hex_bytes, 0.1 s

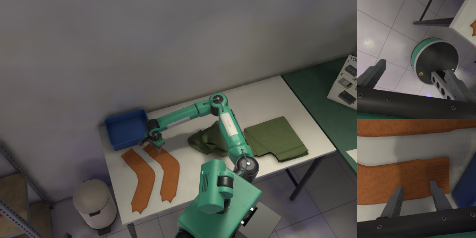R -147 1615 987, 0 100 0, -76 0 65, 50. L -371 1471 369, 15 97 20, 75 -24 61, 110. Base. Camera 1650, -1 80 60, 100 1 0

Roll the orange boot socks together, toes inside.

8008008008008008008C38A687586E7B27E989E000800800800
